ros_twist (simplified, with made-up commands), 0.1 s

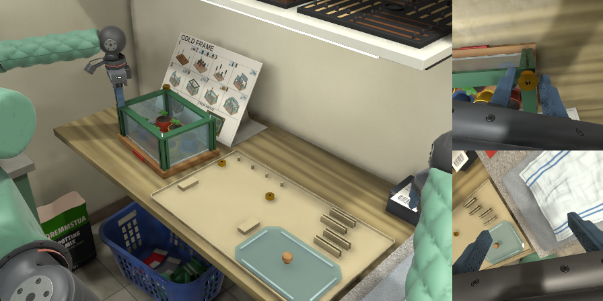R 679 -558 309, 31 14 -94, -27 -94 -23, 110. L 621 521 159, 0 1 -100, 33 95 0, 35. Base. Camera -43 -835 920, 53 64 -55, 77 -64 0

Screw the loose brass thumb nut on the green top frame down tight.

right_twist: {linear: {x: 0.000, y: 0.000, z: 0.000}, angular: {x: 0.00, y: 0.00, z: 0.00}}
right_gripper: {position: 0.110}
left_twist: {linear: {x: 0.009, y: -0.005, z: -0.003}, angular: {x: -0.03, y: -0.03, z: 1.73}}
left_gripper: {position: 0.035}
cmd_vel: {linear: {x: 0.000, y: 0.000}, angular: {z: 0.00}}
